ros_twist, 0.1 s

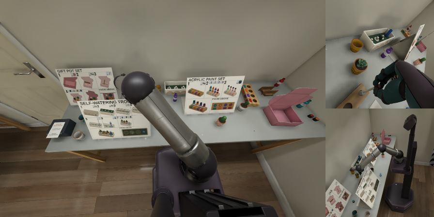R 542 258 943, 0 0 -100, 34 -94 0, 1, tips 15 37 124, 25 53 125, 6 54 125, -10 40 61, -21 40 55. Base. Camera 12 151 1588, 54 -4 -84, -6 -100 0

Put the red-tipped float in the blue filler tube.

twist: {linear: {x: -0.002, y: -0.001, z: 0.013}, angular: {x: 0.00, y: 0.00, z: 0.00}}
gripper: {position: 0.000}
thumb: {thumb_x: 0.000, thumb_y: 0.000, thumb_z: 0.000}
index: {index_x: 0.000, index_y: 0.000, index_z: 0.000}
middle: {middle_x: 0.000, middle_y: 0.000, middle_z: 0.000}
ring: {ring_x: 0.000, ring_y: 0.005, ring_z: -0.010}
little: {little_x: 0.000, little_y: 0.000, little_z: 0.000}
cmd_vel: {linear: {x: 0.000, y: 0.000}, angular: {z: 0.00}}
